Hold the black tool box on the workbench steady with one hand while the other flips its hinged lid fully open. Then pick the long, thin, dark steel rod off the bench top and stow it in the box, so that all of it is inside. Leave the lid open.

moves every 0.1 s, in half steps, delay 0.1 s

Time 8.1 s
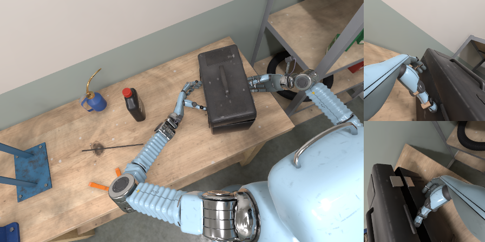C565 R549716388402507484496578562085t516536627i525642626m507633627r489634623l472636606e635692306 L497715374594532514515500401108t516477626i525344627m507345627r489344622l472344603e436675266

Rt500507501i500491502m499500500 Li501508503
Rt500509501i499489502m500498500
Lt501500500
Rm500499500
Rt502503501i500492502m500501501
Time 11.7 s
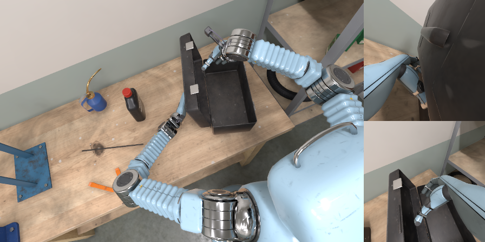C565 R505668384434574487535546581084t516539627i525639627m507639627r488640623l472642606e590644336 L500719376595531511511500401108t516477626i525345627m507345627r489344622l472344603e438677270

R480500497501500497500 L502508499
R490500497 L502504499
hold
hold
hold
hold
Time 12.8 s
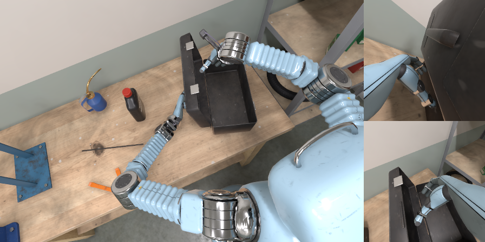C565 R506668380435576489541547578084t516539627i525639627m507639627r489640623l472642606e587643335 L495721373594531511511500401093t517467628i525358627m506357627r489357622l472356607e437676268

R538502453481542488500e491462499 L440500461501500502500t500492500i500512500m500512500r500512500l500511499
R537504450475552486500e477446496 L444496453500502506500i500512500m500512500r500512500l500511500
R531502447473558485500e469438491 L451494444497502510500t500495498i500512500m500512500r500512500l500512500
R530502448472560483500e461438487 L462492433496500512500t500492500i500512500m500512500r500512500l500512500
R530502448474560482500e465444486 L470490426497502516500t499488500i500512500m500512500r500512500l500512500
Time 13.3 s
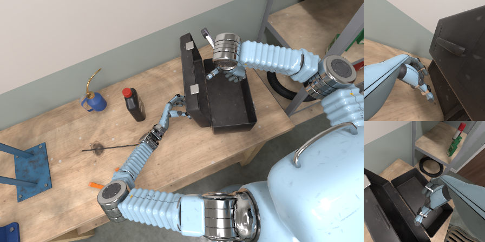C565 R515669368442581501574553542084t516539627i525639627m507639627r489640623l472642606e584633335 L480721361593537510511499401061t517456628i525379627m506377627r489377622l473375606e431667259

R530504448475562484500e468444484 L476490421497504520500t500488500i500511500m500512500r500512500l500511500e489466472
R529504446475562484500e471444481 L476488419496502523500t500488499i500505500m500505500r500505500l500505500e487428449
R529504446475562484500e474454482 L472490416494502524500t500488499i500503500m500505500r500504500l500503500e490418450
R527502447475562484500e481466484 L469486420495504526500t500488499m500502500
R527506447477564485500e488476490 L465490424495504526500t500499500i499503500
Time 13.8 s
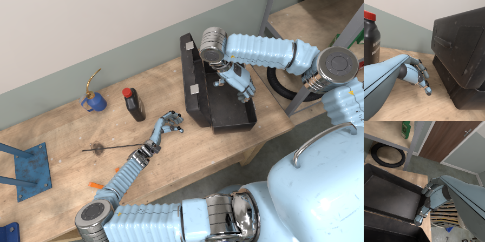C565 R524671354458590510588544482084t516539627i525639627m507639627r489640623l472642606e576619331 L471719339583555507510498401031t516437627i525390627m506390627r489389622l473387606e427649244

R525508448477562485500e496488495 L460492428495504526500t500496500i499505500m500503500e507404489
R521506454480554486500e501490497 L460494440496504523500t500496500i500501500m500501500e510402522
R517506461483546489500e508488499 L465496453496504519500t500490499i500502500m500501500e519398572
R516508464486544490500e513486499 L466498462496504517500t500498501i500497500m500499500e534398628
R518510457486550490500e522482500 L452500465496502523500i500498500e536422611
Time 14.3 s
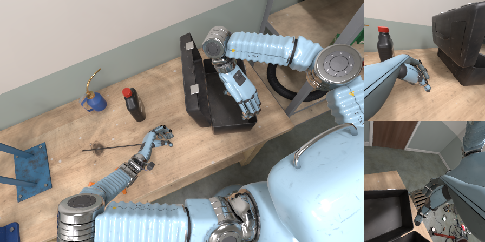C565 R530673342475596512570527434084t516539627i525639627m507639627r489640623l472642606e576614329 L460718322570571502508496400019t516428627i525394627m506392627r489390622l473387606e430624247

R519514448483558489500e539486507 L440500465496502529500e528452558
R517516438484564491500 L428498468496502529500e520468529
R512520436485564493500 L423504472494504528500t500501500
R508528437485564499500 L420506481494504528500
R504534437488564507500e599512512 L419506490495502527500
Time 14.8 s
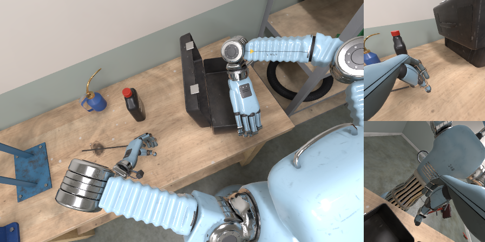C565 R534678327488599509525512404084t516539627i525639627m507639627r489640623l472642606e588611331 L441720314550587497507493400023t516431628i525391627m506391627r489390622l473387606e437610264

R496538438490562514500 L419508496495502527500
R486542441493558522500 L419510501495502527500e491510482
R482542451492558524500 L417510508495502526500e486516475
R479540463491558521500 L417512512496502523500e483524468
R483530477488560509500 L421512517496502523500e479534455
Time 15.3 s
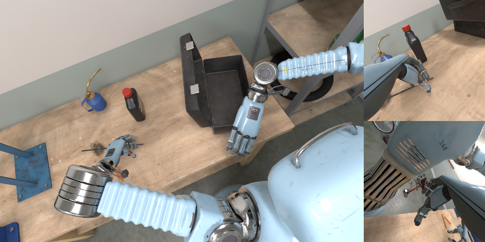C565 R531689312479597511469504405084t516539627i525639627m507639627r489640623l472642606e613615332 L418722314528596492506490401023t516431628i525391627m506391627r489390622l473387606e435612261

R485520484487560499500 L425512522496502523500e475548439
R490510491488552492500 L433510521499500520500e475560428
R498502494491542488500 L442508518499500515500e482560441
R500500496492536490500 L453506516499500513500e487550466
R501500497491536488500 L456508519499500513500e491544486
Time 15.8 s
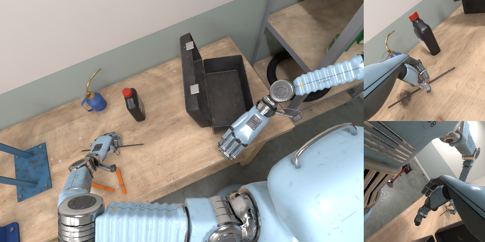C565 R528693309489599510429499430084t516539627i525639627m507639627r489640623l472642606e622613329 L399725319511599489507488401023t516431628i525391627m506391627r489390622l473387606e429625246

R503500497492538486500 L453508522499500513500
R502500495494534485500 L456510519498502511500
R501498497496526489500 L467506515499502509500
R502498499498514494500 L480502510500500506500
R502500499499506498500
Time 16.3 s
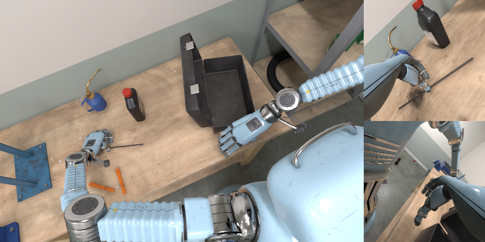C565 R529693308503600506411505454084t516539627i525639627m507639627r489640623l472642606e619602325 L388728324502599488507488401023t516431628i525391627m506391627r489390622l473387606e428636246

R502500499
hold
hold
Rt503502500i500503500m500501500
Rt530520499i501520496m500509501r500504500
Rt554546484i503544484m499538498r499522498l497507497
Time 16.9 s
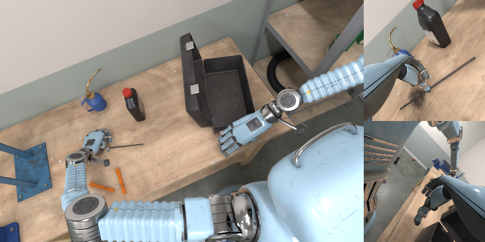C565 R529693308503600506411505455084t519540627i525641627m507639627r489640623l472642606e619601325 L388727324501599488508488401023t516431628i525391627m506391627r489390622l473387606e427636247

Rt555569460i504553470m498558486r496546487l492514492
Rt521576441i503541467m498559472r493553473l487526480
Rt493557449i501521476m499536473r494536476l487524477
Rt481531472i500509487m499515483r496518482l492513485
Rt487510492i500501498m500507491r498508490l496506490
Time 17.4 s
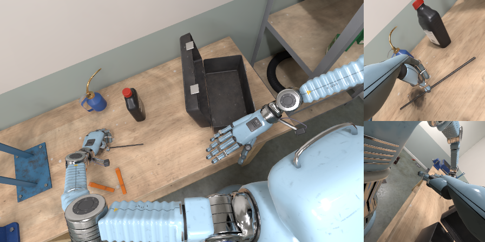C565 R529693308503600506411505455058t570632567i529702591m505711602r482699598l458671584e619601325 L388727324501599488508488401023t516431628i525391627m506391627r489390622l473387606e427636247

Rt494503498i499483517m500495506r499502497l499502496
Rt500499501i497453529m500466525r502481517l501494507
Rt502498503i496438520m500433527r504448529l506469523
Rt503497504i497443505m500428511r505433520l509445521
Ri499471498r503447504l508445507
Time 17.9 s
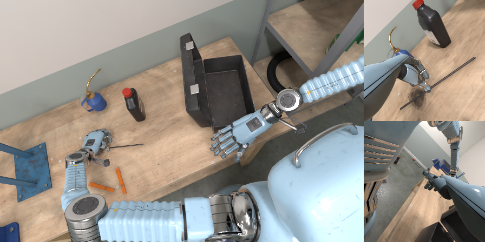C565 R529693308503600506411505455003t565635565i525647616m505662626r484667617l460653597e619601325 L388727324501599488508488401023t516431628i525391627m506391627r489390622l473387606e427636247

Rm500481496r501471497
Ri500494499m500494498r500489499l501487496
Rr500492498l501495499
Rt501499501 L500502500t500497499i500503500m500503500r500504500l500504500
Rt500499501 L501508502t500497500i500501500m500501500
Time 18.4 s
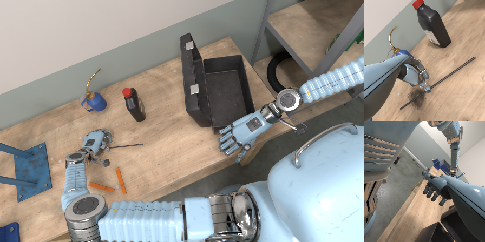C565 R529693308503600506411505455000t566634567i524624613m505629620r486622616l467607598e619601325 L388728324501599488508488401023t516431628i525391627m506391627r489390622l473387606e427636247

L501516504t500496500i500502500m500501500
L500522504t500498499i500502500m500501500
L501524504t500501500
L501518502t500503501i500501500
L500514500t500501499m500501500
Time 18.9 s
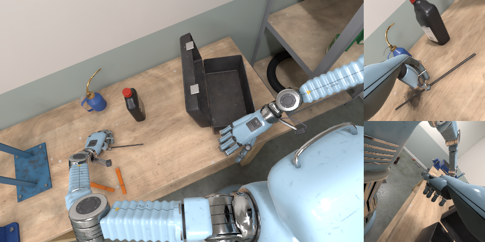C565 R529693308503600506411505455000t566633568i524624613m505629620r486621615l467605598e619601325 L388733325501599488507488401017t516427627i525395627m506394627r489394622l473391606e427641247

L502510499t500500499
L502506499t500501499
L502506499498502501500t500500499
hold
hold
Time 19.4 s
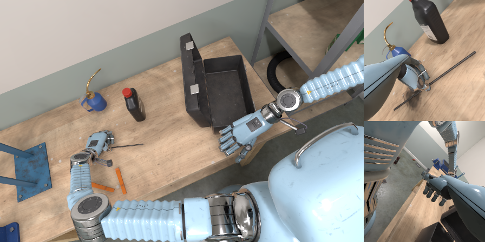C565 R530693308503600506411505455000t566633568i524624613m505629620r486621615l467605598e619601325 L387734325501599488507488401016t516428626i525396627m506395627r489394622l473391606e427643248

L501504497500500500500t500494500i500504501m500505500r500505500l500505500
hold
Li500504501m500505500r500505500l500505500
Lt500505500i500504500m500505500r500505500l500505500
Lt500507501i500504500m500505500r500505500l500505500
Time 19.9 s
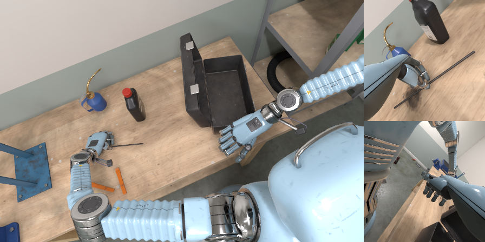C565 R530693308503600506411505455000t566633568i524624613m505629620r486621615l467605598e619601325 L387734326501599488507488401006t517422626i525400627m506400627r489399622l472397606e427643248

Li500504500m500505500r500505500l500505500
Li500504500r500504500l500504500
Lt500495499i500499500m500499500
L501502497t500492498i500500501m500499500
Lt500491498i500501500m500501500
